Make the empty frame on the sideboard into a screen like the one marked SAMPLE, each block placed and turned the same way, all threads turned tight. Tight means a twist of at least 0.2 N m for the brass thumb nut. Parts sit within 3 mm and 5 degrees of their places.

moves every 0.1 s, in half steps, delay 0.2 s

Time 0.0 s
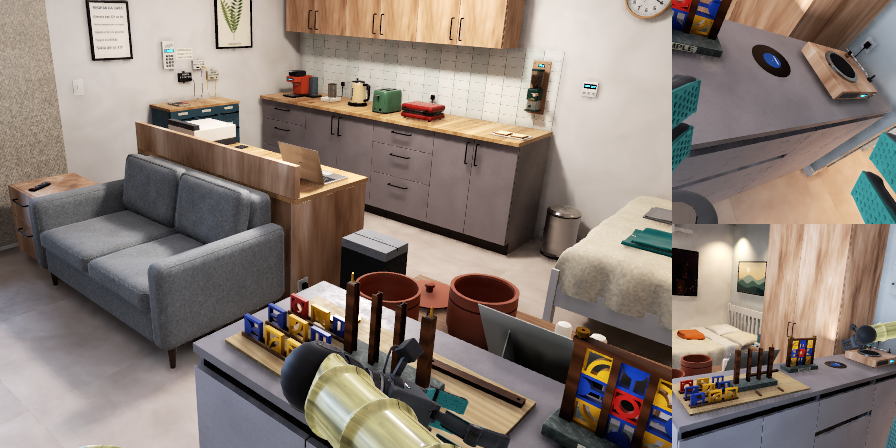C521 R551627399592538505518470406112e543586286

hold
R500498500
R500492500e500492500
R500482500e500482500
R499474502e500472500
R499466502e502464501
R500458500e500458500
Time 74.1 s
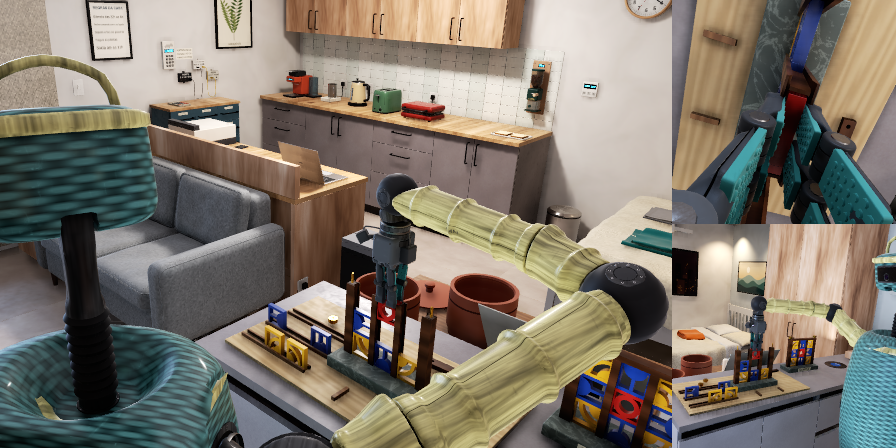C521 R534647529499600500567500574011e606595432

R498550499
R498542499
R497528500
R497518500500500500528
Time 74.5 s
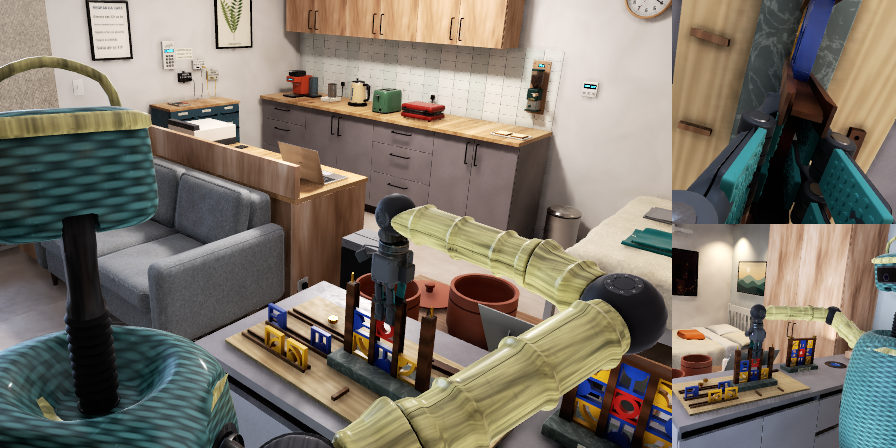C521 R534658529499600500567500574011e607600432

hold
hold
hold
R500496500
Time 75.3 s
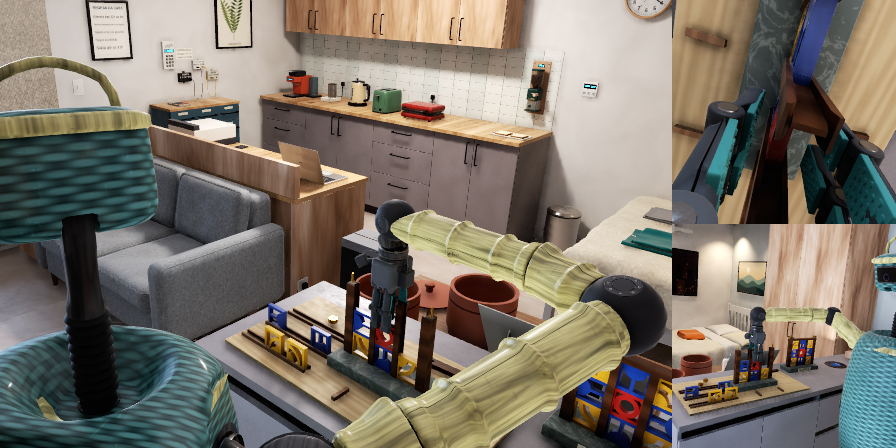C521 R534659529499600500567500574040e607600433

R485396511e482464511
R473402522500500500500
R453424544
R434450559
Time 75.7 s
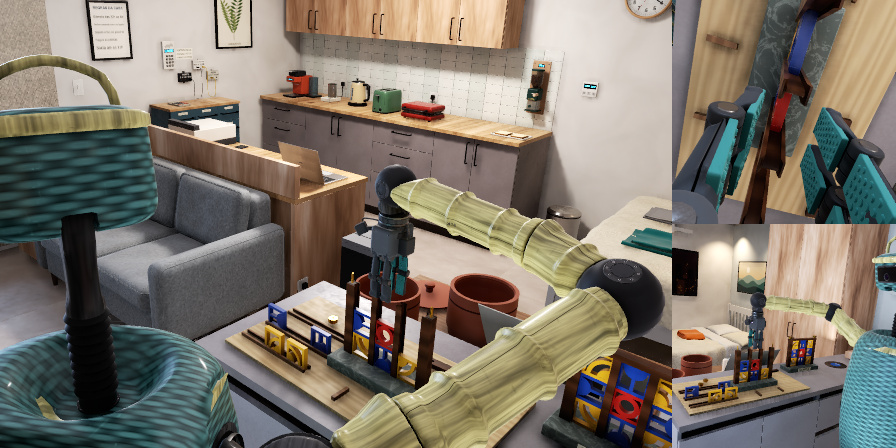C521 R532639530499600501567500574040e605594433

R421488569
R418514572
R419526570
R421530569e435504576
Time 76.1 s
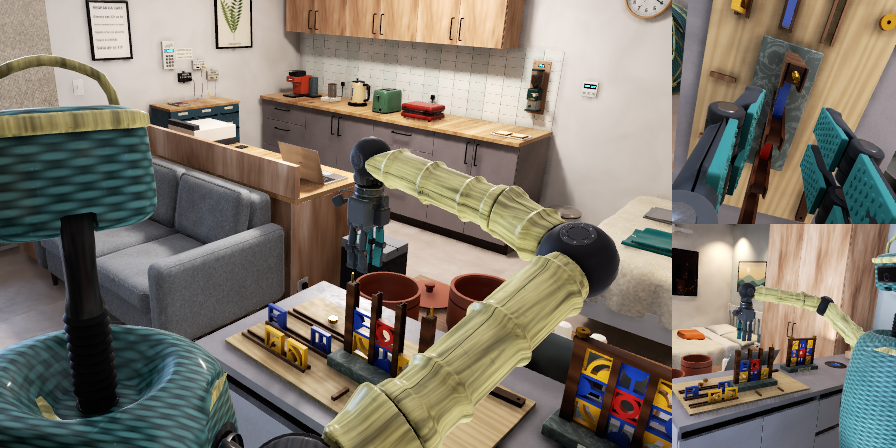C521 R517631543499600500567501574040e593586446

R417534566e434510575
R416536565e432512571
R414536564
R416538562
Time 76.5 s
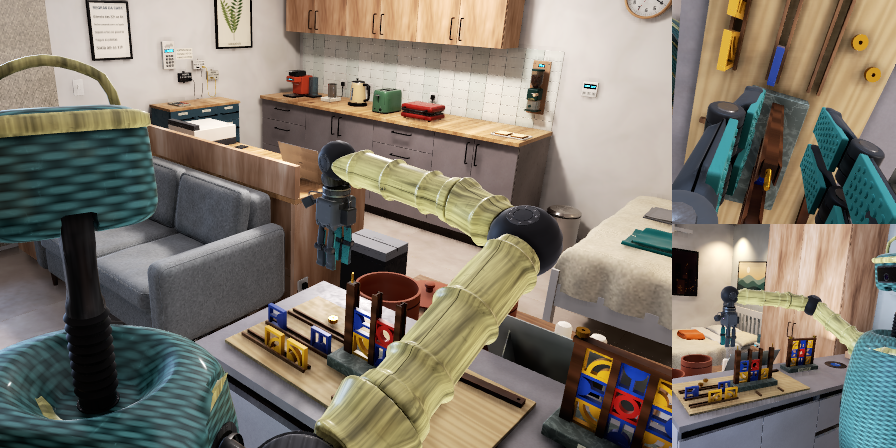C521 R500637558499600500567501574040e579585463

R417540561503502500500
R417544558
R421554553
R429568547
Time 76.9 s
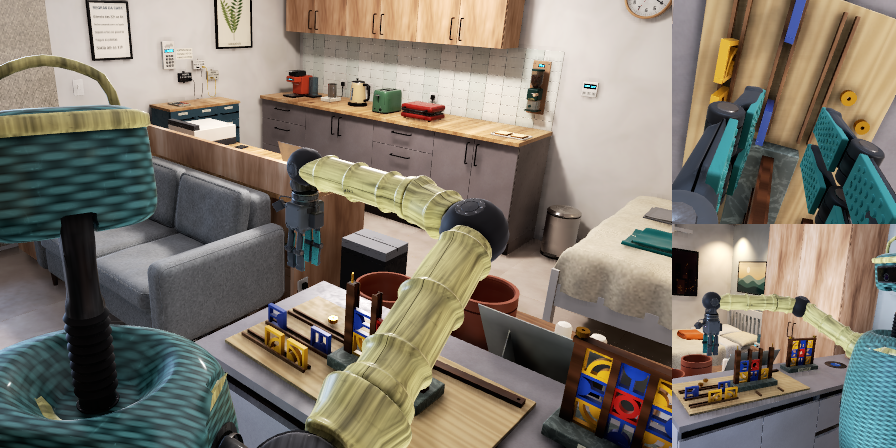C521 R482645572499600500568501574040e562588478

R448584537
R464596524
R482592511
R493580505
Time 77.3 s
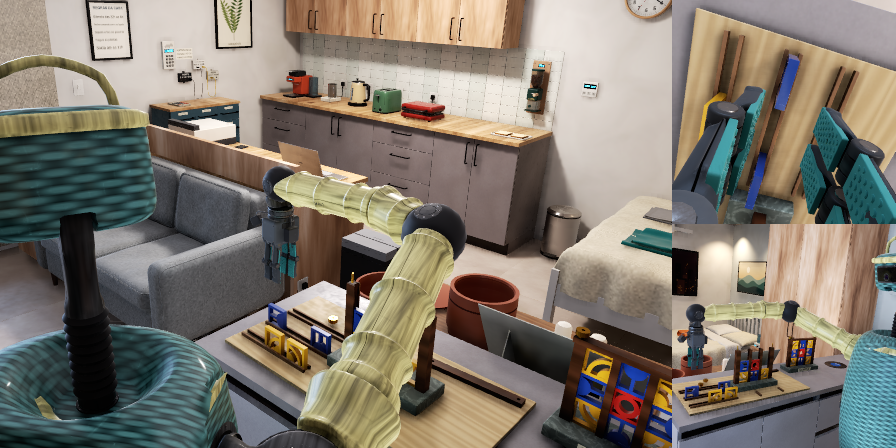C521 R468661581499600500568501574040e547594488

R500558500
R501534498
R501514498
hold
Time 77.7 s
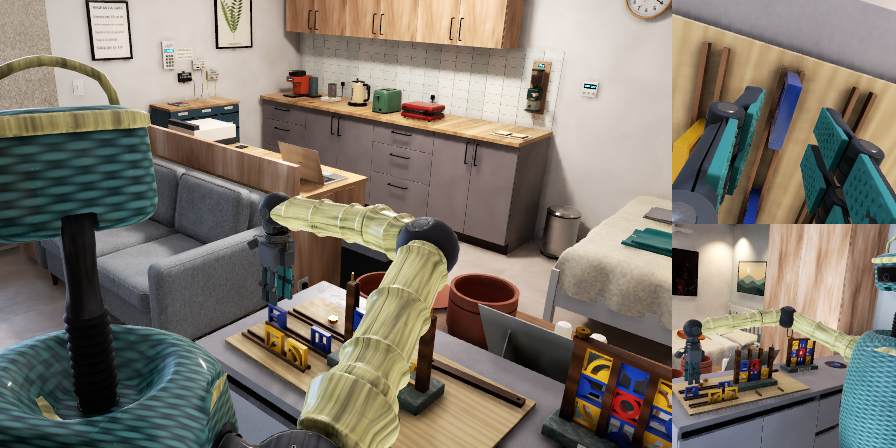C521 R467676582499600500568500574040e545602492

hold
hold
hold
R499514502
R497530500
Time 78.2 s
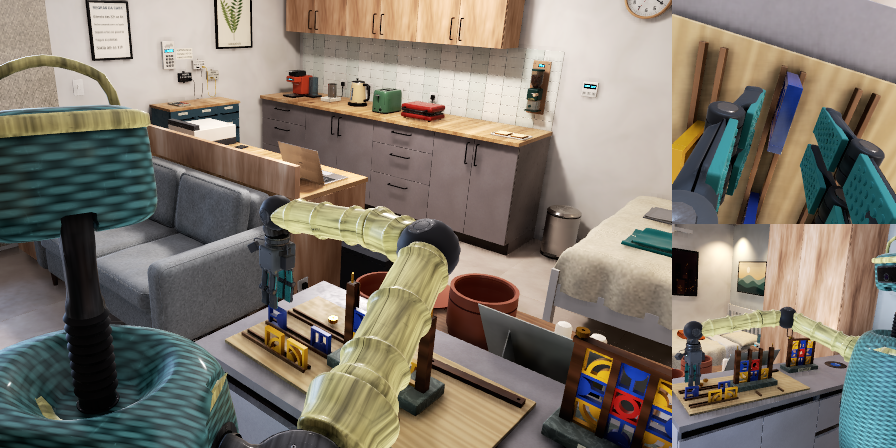C521 R467677582499600501568500574040e546603492

R498534499
R500526500
R500514500
hold
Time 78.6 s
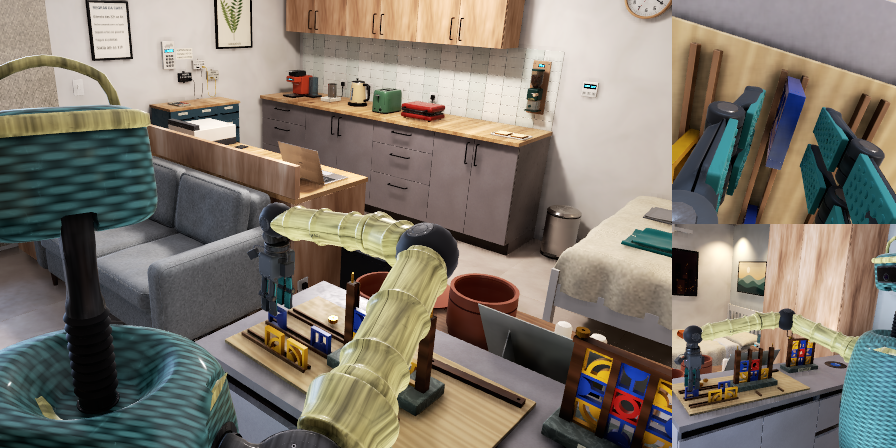C521 R466683582499600500568500574040e546605492

hold
R501500498500498500460
hold
hold
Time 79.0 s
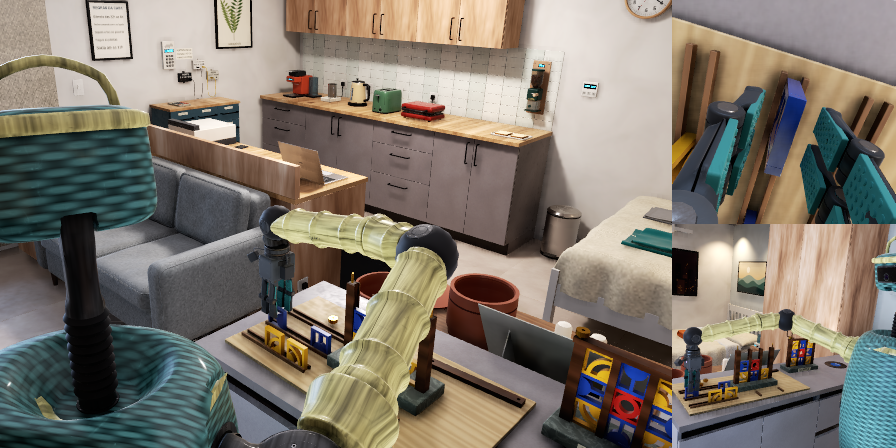C521 R466684582499600501568500574039e546606493

hold
hold
hold
R497490500
R497474500
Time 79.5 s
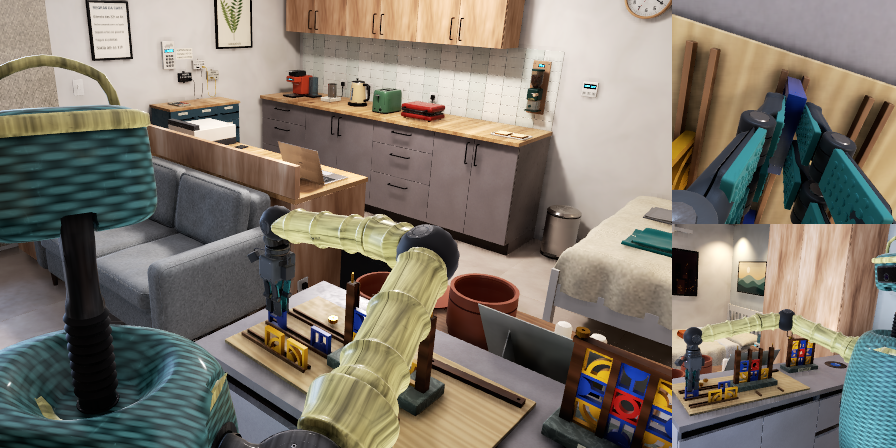C521 R467684582499600501567500574011e546606493

R501450496
R506424490
R516414472
R531424445e552462463
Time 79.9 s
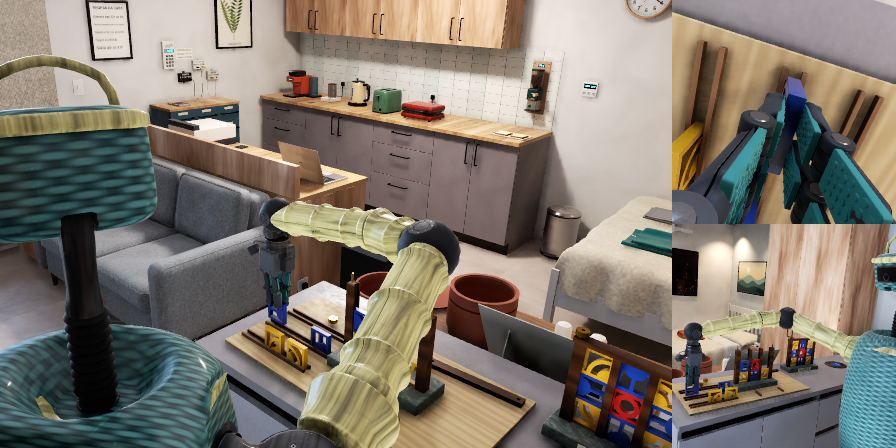C521 R467677582499600501567500574011e546604492

R544442427
R550452419
R553454419
R554454420
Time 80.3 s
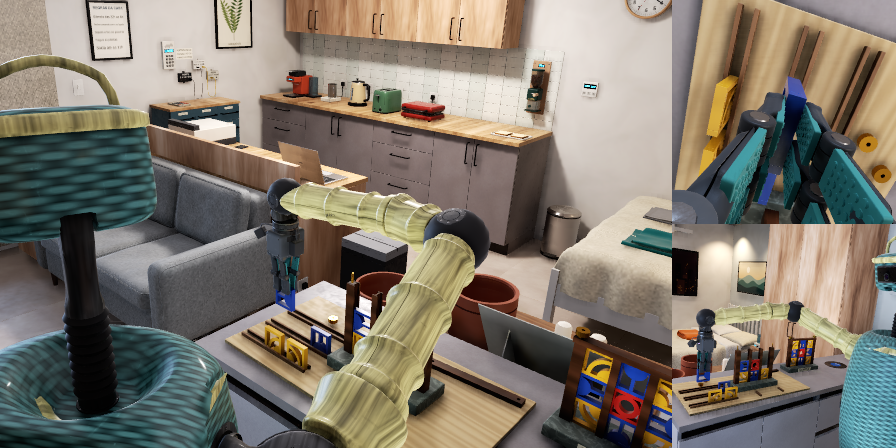C521 R474661569499600502567499574011e556595484

R559452424
R562452427
R567452431
R567454433
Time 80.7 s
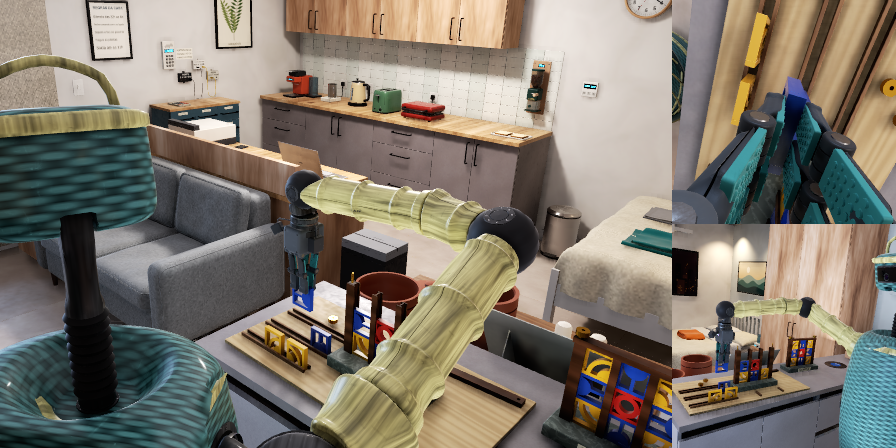C521 R487651553499600502567499574011e572589470

R571452437e561496431
R575452440e560500430
R578454445e557500430
R581452448e552500429
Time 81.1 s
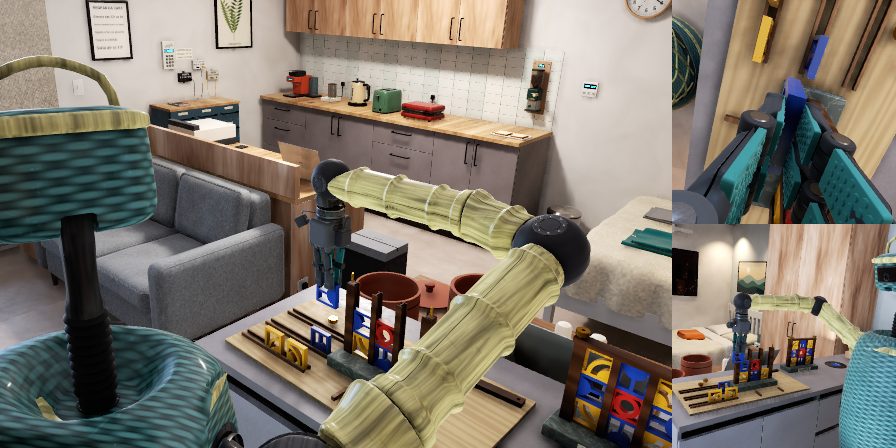C521 R502641539499600502567500574011e586586455

R583454452e548504431
R584454456e545508431
R586454460e540508434
R588454464e537512437
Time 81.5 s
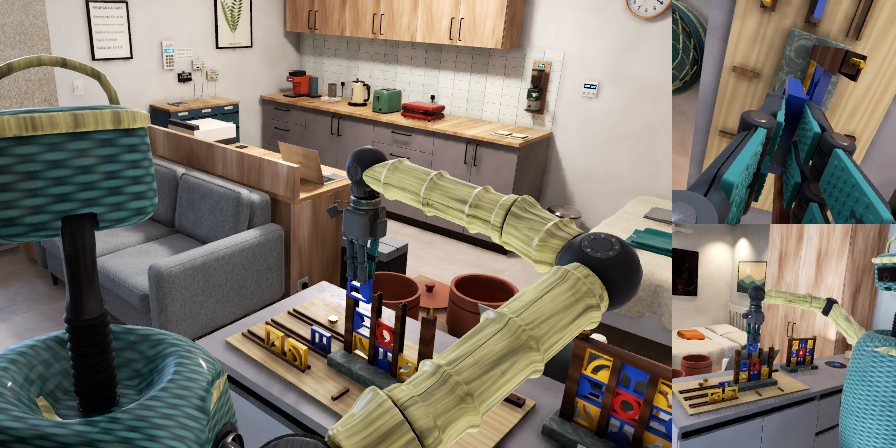C521 R519631528499600501567500574011e598587439

R584462469
R579474472
R562498479
R540528487
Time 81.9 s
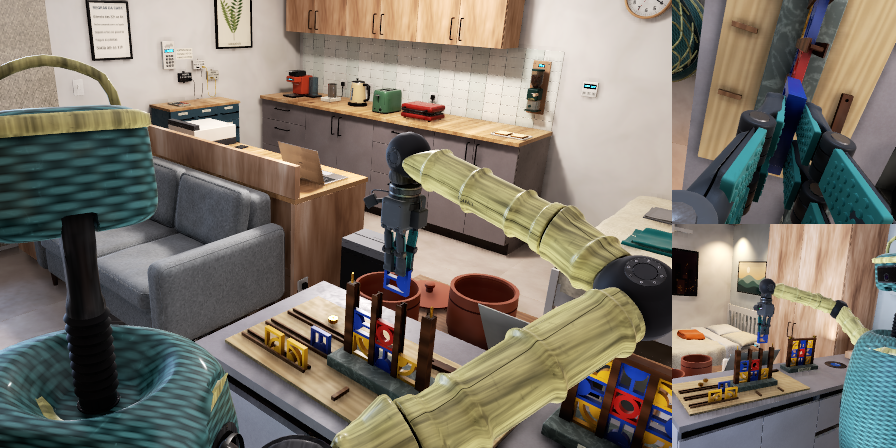C521 R538622520499600501567500574011e607589425

R521542494
R507536498
R498520499
R497508500
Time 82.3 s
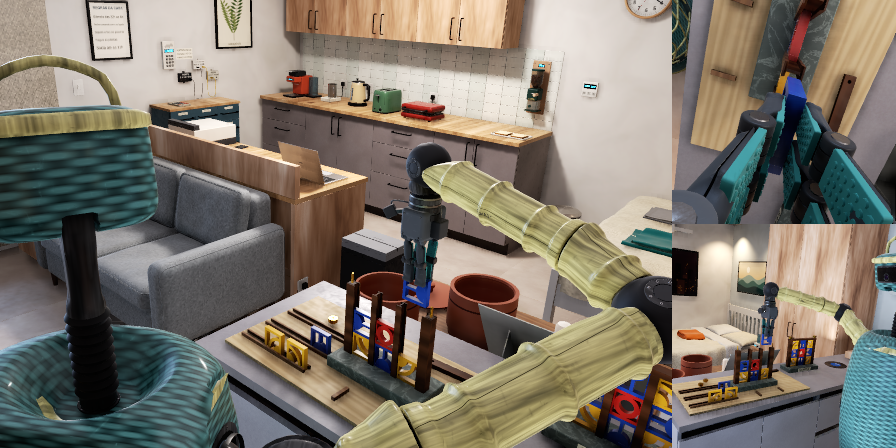C521 R546628518499600501567500574011e611594418

hold
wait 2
R498500499
R496504499
R497508500
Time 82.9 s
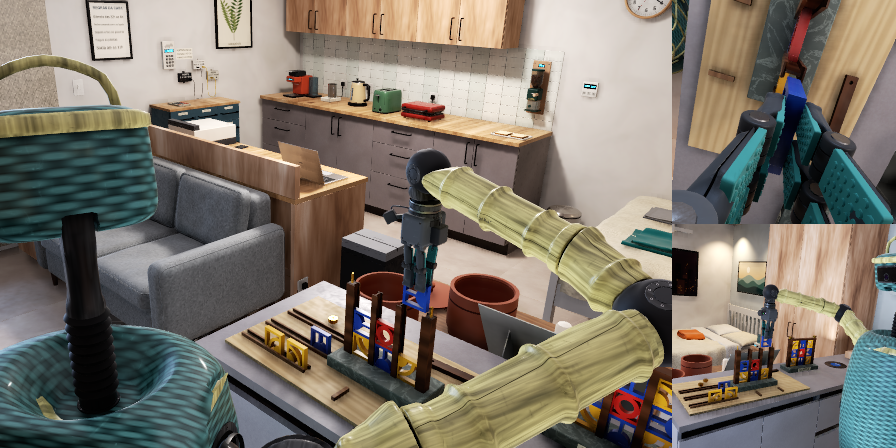C521 R546630518499600501567500574011e611595418

R497510500
R498510499
R498510499
R498510499
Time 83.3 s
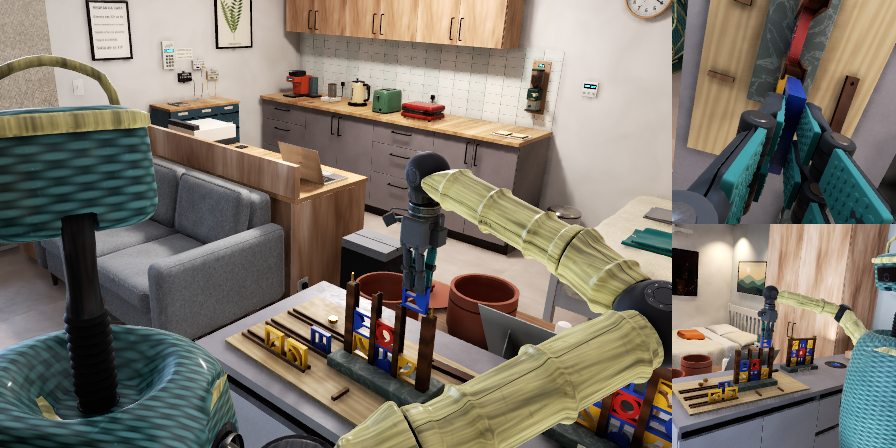C521 R546631518499600501567500574011e612595418

R498510499
R498508499
R497508500
R499510502
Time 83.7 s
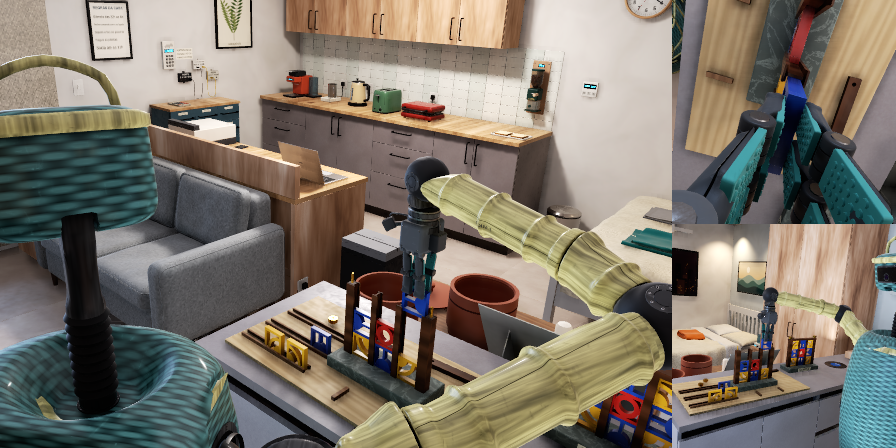C521 R546634518499600501567500574011e612596418

R500510500
R498510499
R498510499
R498508499
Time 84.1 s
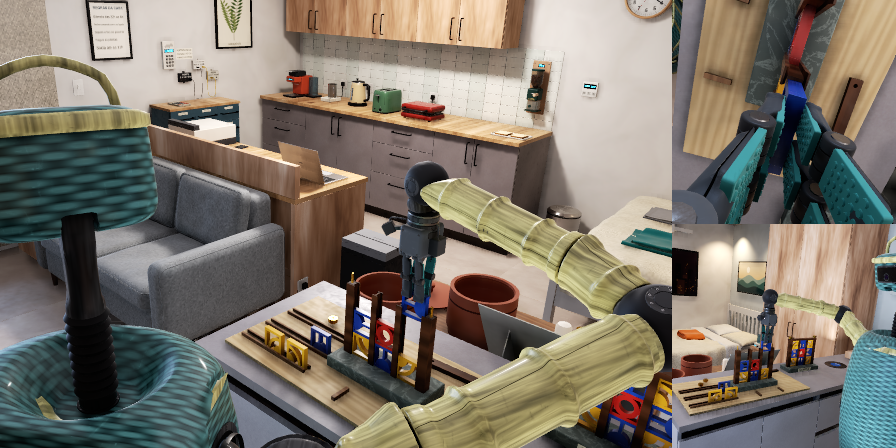C521 R546636518499600501567500574011e612597418

R497508500
R497510500
R500510500
R500510500
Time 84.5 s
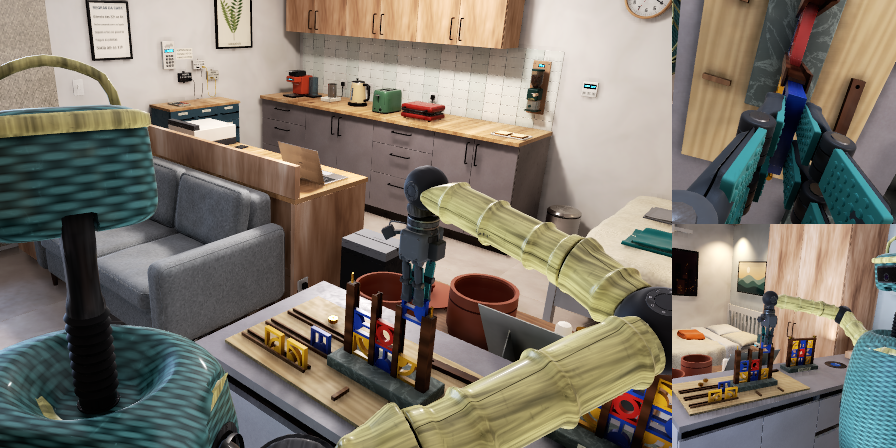C521 R546638518499600501567500574011e612598418

R498510499
R497510500
R497508500
R498508499
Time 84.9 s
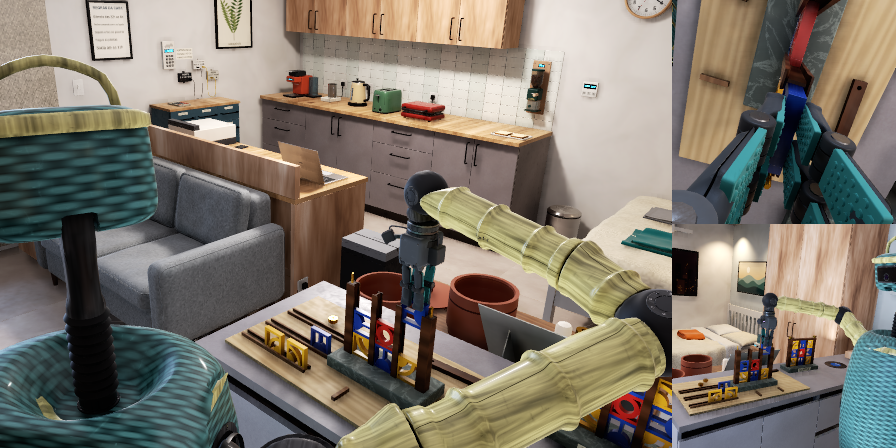C521 R546641518499600501567500574011e613598418

R498510499
R498510499
R497508500
R497504500
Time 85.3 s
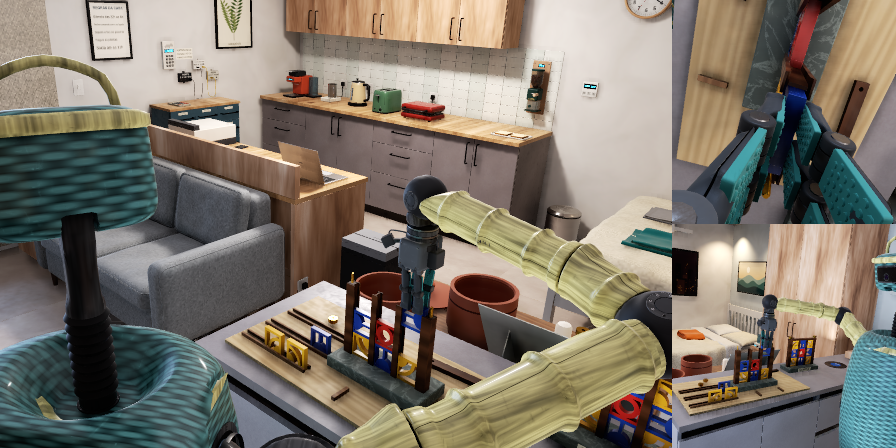C521 R546643518499600501567500574011e613599418

hold
hold
R498514499e504516501
R500530500e504518501
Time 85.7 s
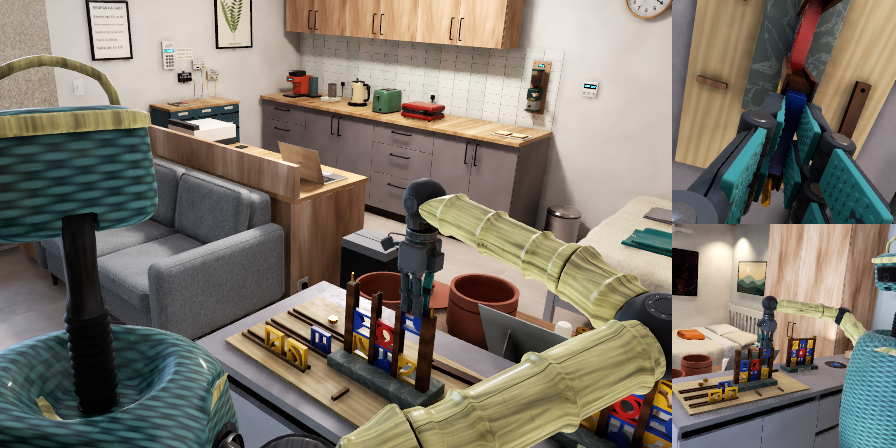C521 R546645518499600501567500574011e613599418

R500546500
R497552500
R498550499
R498544499
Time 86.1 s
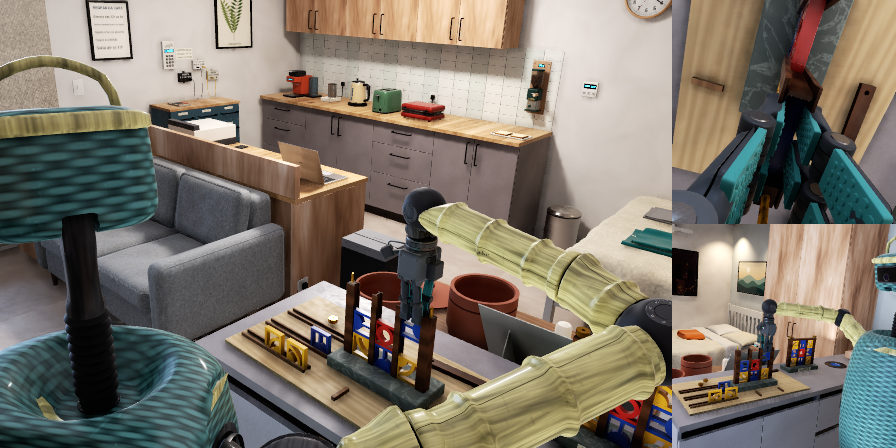C521 R546651518499600501567500574011e614602418

R498530499
R498516499500500500528
R498506499
hold
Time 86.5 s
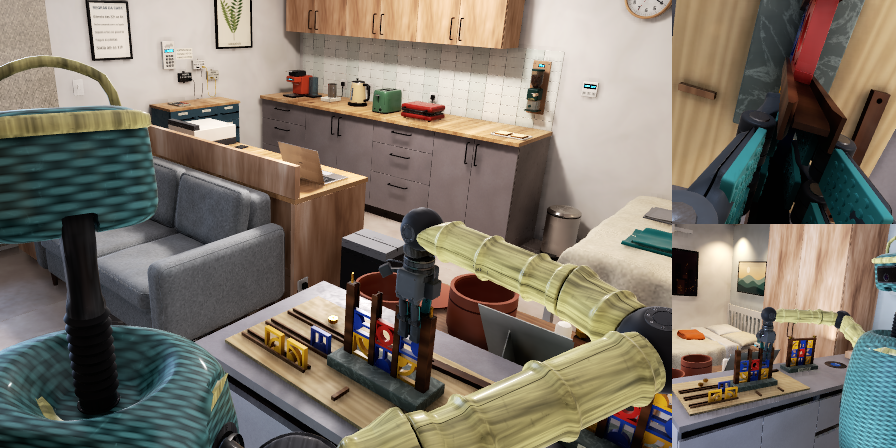C521 R546660518499600501567500574011e615605418

hold
R500498500
R500482500
R497462500
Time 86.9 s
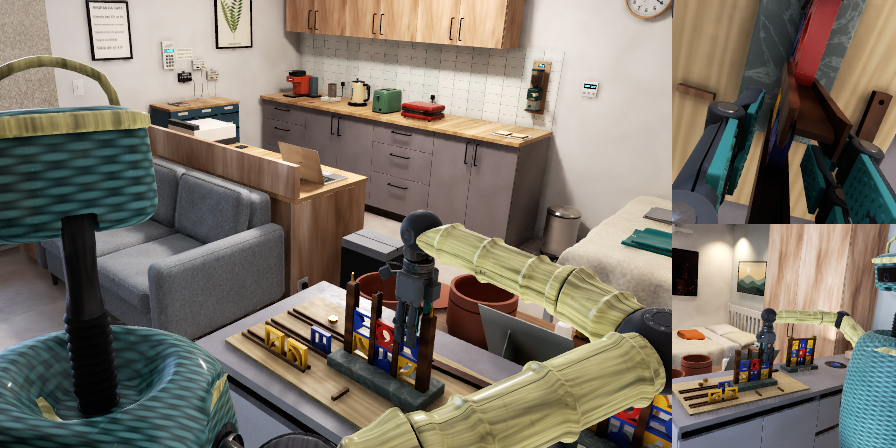C521 R546661517499600500567500574039e615605418

R497432500502500501500
R496408502503500503500
R492396501506500508500e498480490
R480400502512500513500e500486487
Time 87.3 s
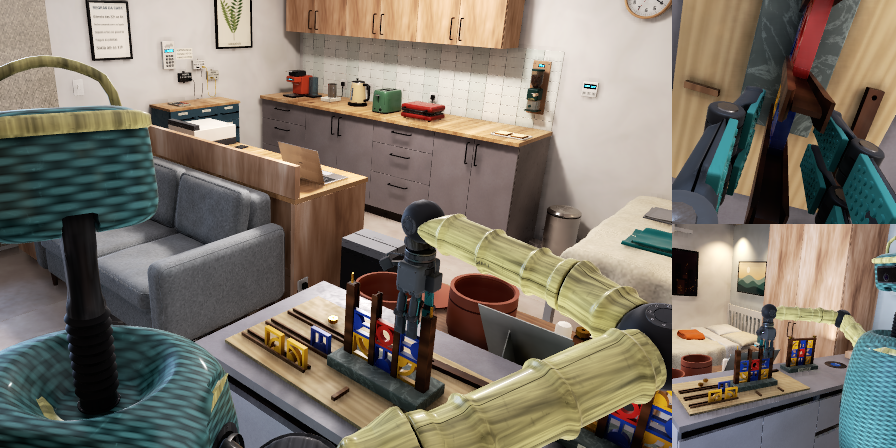C521 R546653518499600501567500574040e614603417

R458426506515500516500e498490496
R434458510514500517500
R415502514516500519500
R405532516517500520500
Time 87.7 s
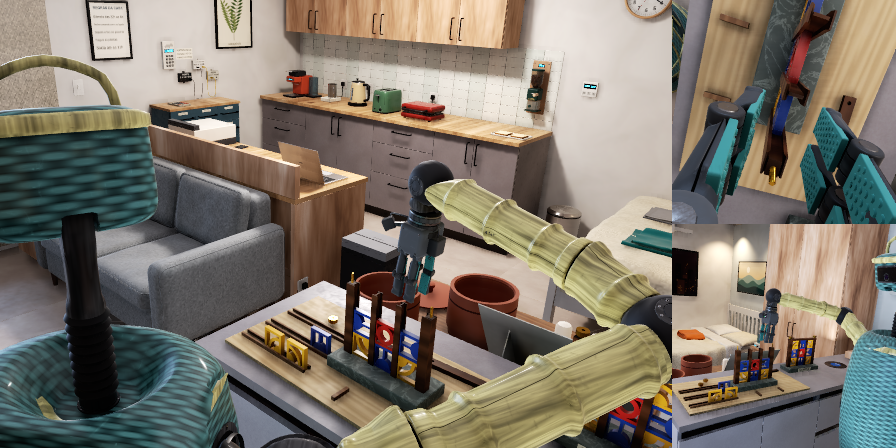C521 R542633518491599509567499574039e614599415

R401548518519500521500
R401550524520500522500
R403552531520500522500
R405550535520500522500
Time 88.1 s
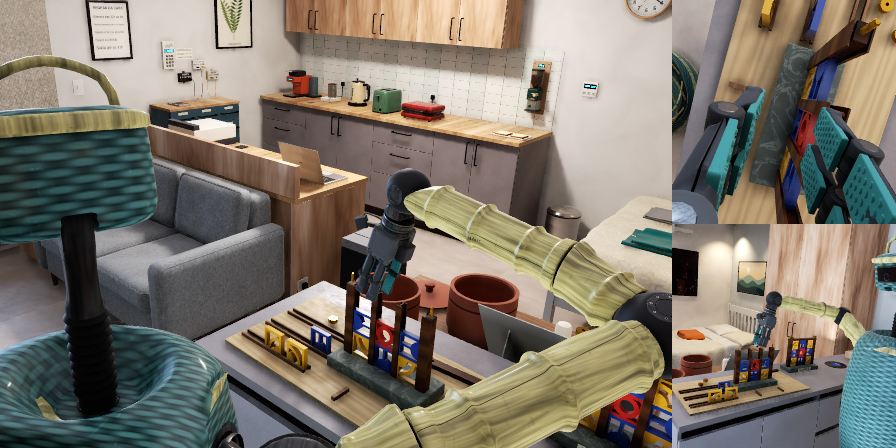C521 R522637522477595521567500574039e613600419

R407550539519500524500e490526539
R410550541519500524500e488532545
R412550548520500522500
R413548553520500522500
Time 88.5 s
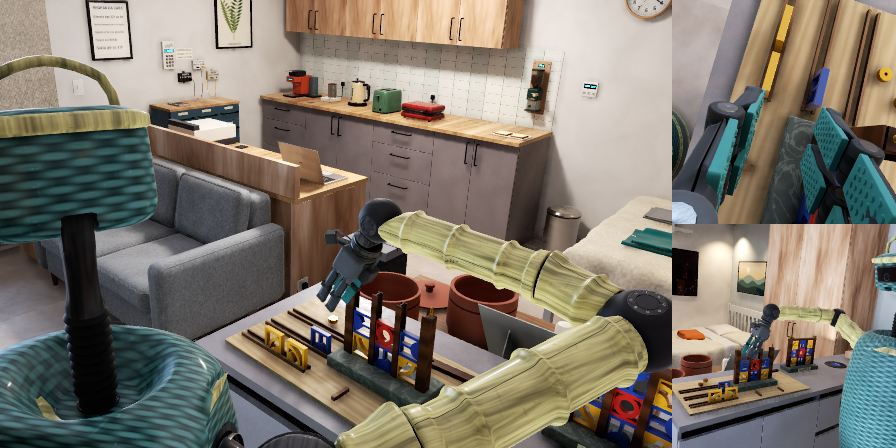C521 R502647529463586534567500574039e611603427

R415548557520500522500
R418546559520500522500
R421546562520500520500e470538564
R427548561515502516500
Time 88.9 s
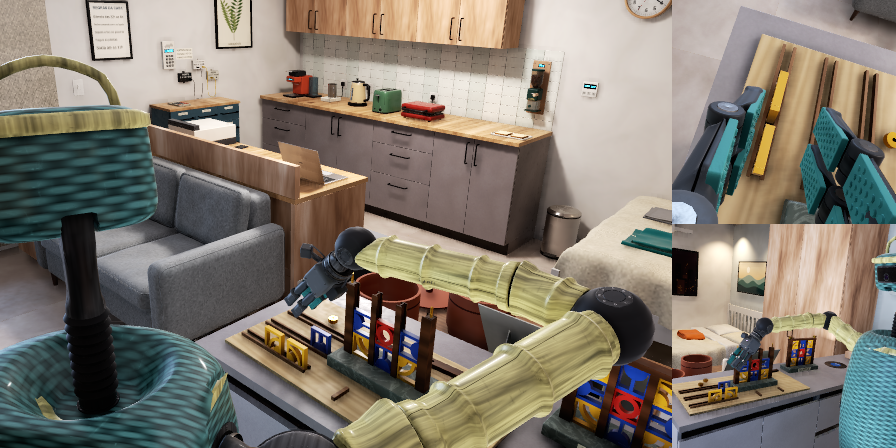C521 R484657541450574545567500574039e606608439

R443554546509502511500
R463556529
R483546514
R495532503
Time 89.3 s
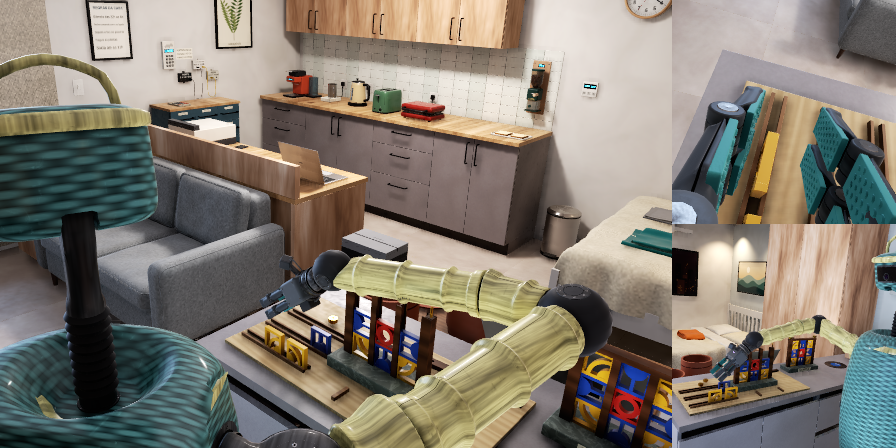C521 R469668553443563552568500574039e598615453

R500516500
hold
hold
hold
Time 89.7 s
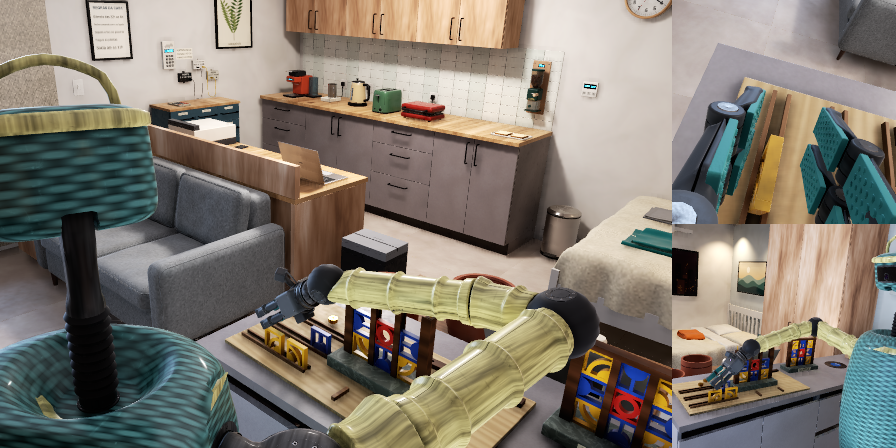C521 R467675555443563553568500573039e597618456

hold
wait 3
R501516498
R501530498500498500500
R501532498
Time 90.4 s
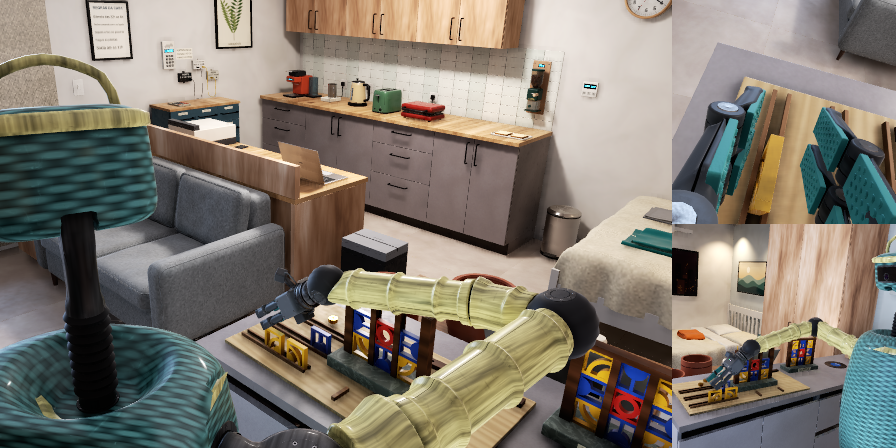C521 R467675555443562553568500573040e597618456

R500524500
R498512499
hold
hold
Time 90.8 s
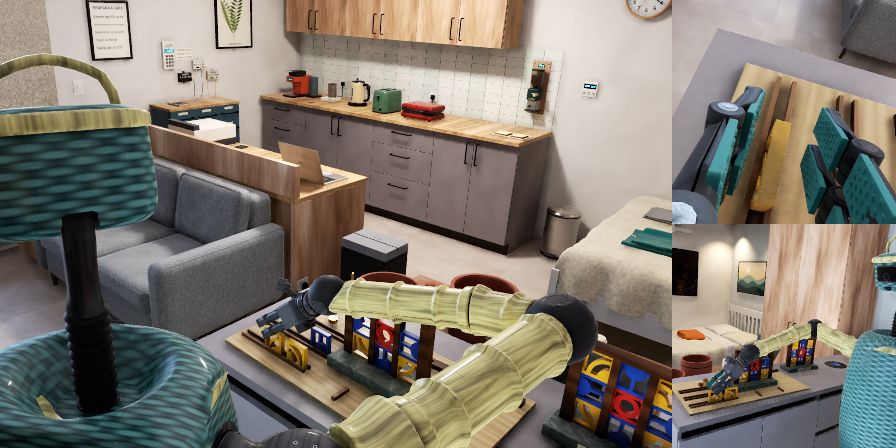C521 R467681555442563552567500574040e597621456

R500500500500500500460
hold
hold
hold
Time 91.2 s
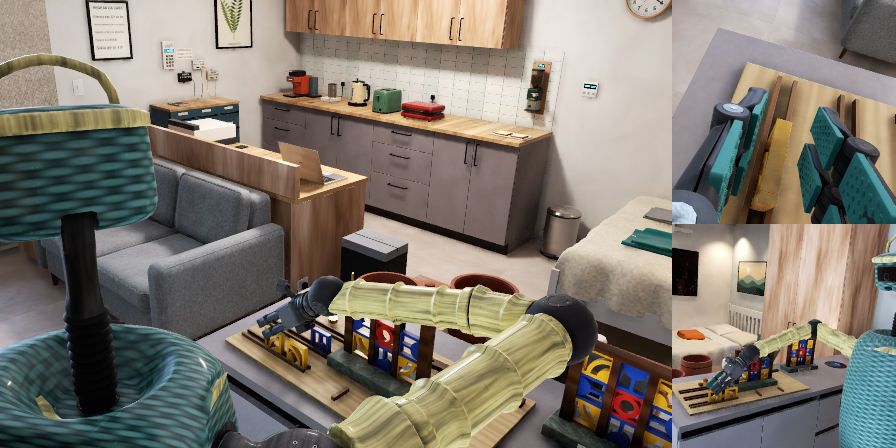C521 R467681555442562552567500574025e597621456

R498496499
R498482499
R500462500e502488494
R501434498e503474490
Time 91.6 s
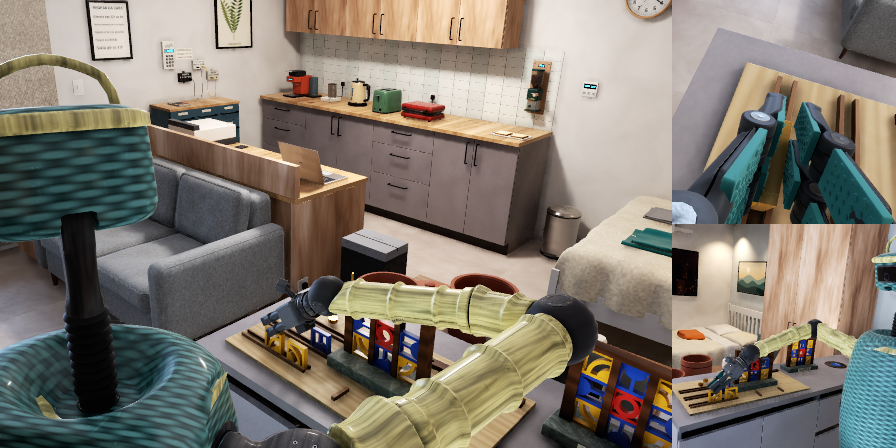C521 R467681555442563552567500574011e597621456

R505410497e506460484
R519398490e516454469
R533400483e522462458
R542402481
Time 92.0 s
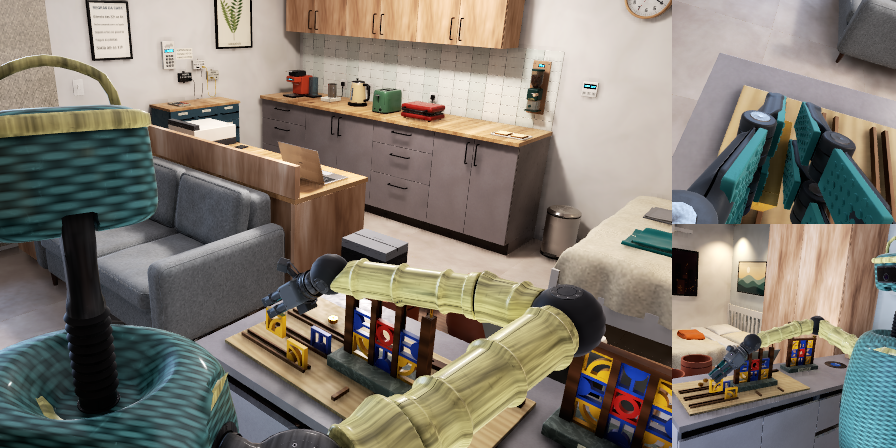C521 R468665554442562553567500574011e598616454

R545404481
R547406479
R548408478
R553410477
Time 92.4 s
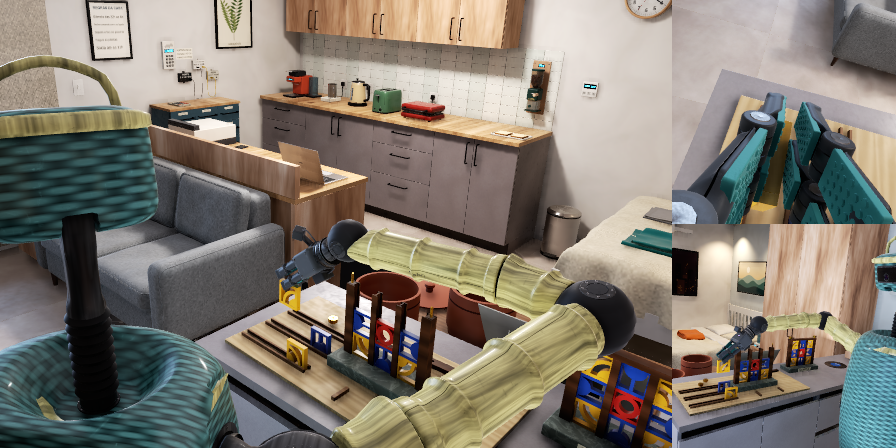C521 R478644550442562553567500574011e603608444

R559416480
R571422481e527506450
R579432481e528510445
R588446483e528514442
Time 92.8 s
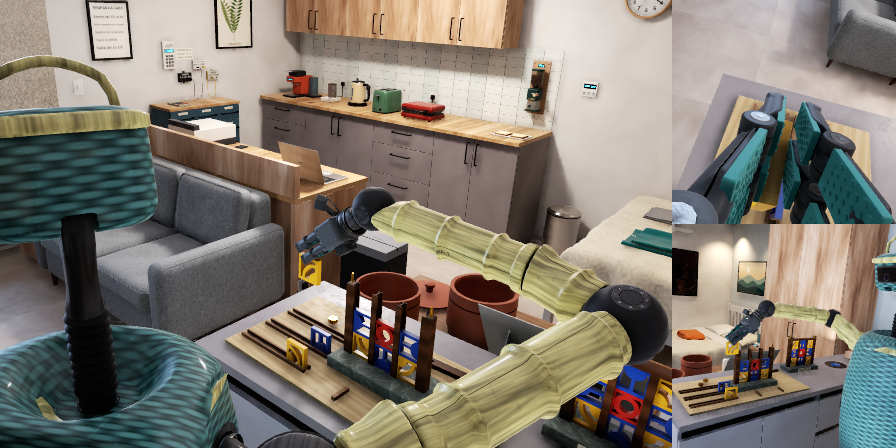C521 R490625545442562553567500574011e608604432

R594462485500498500500
R588488488
R576512491
R551540496
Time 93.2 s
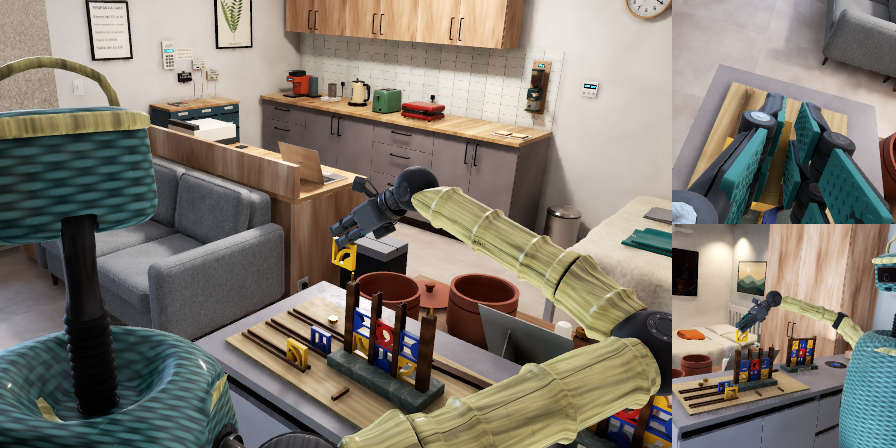C521 R510615541442562552567500574011e614607420

R525556498
R506550500
R500530500
R498514499
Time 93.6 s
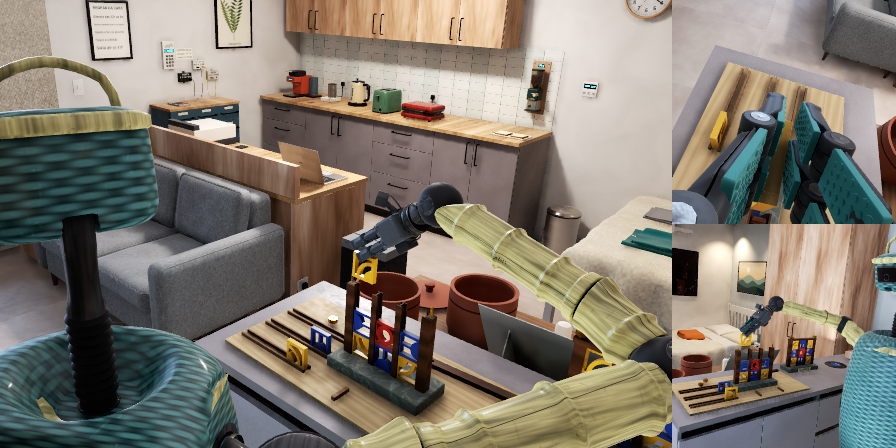C521 R519624540442562552567500574011e618613412

hold
hold
hold
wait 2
R497498500
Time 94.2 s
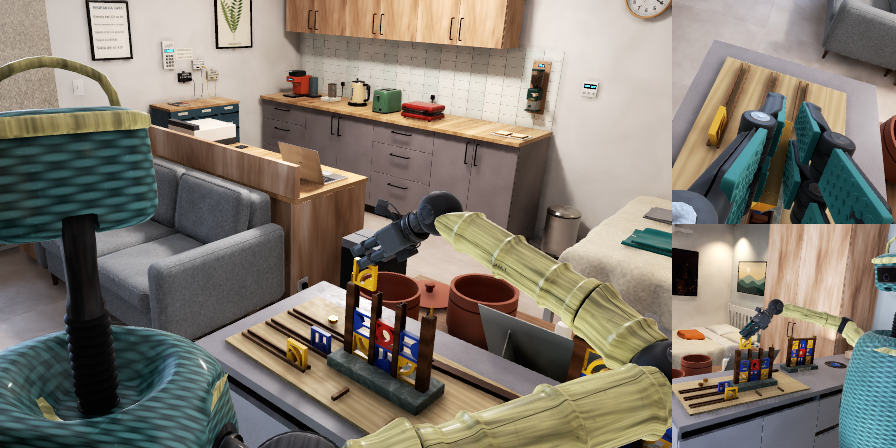C521 R519627540442562552567500574011e618614411

hold
R497498500
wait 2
R500500500
R503502503
R506504505
R505506504
R502508501
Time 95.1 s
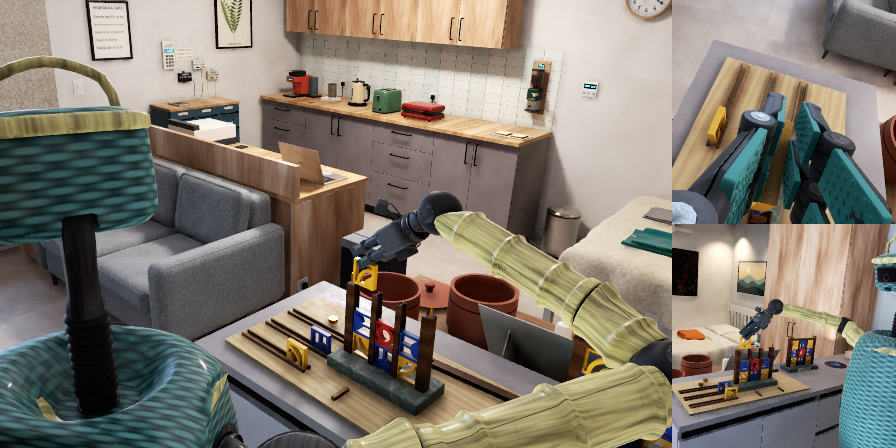C521 R520627540442562552567500574011e618614412

R498510499
R498510499
R498508499
R498508499
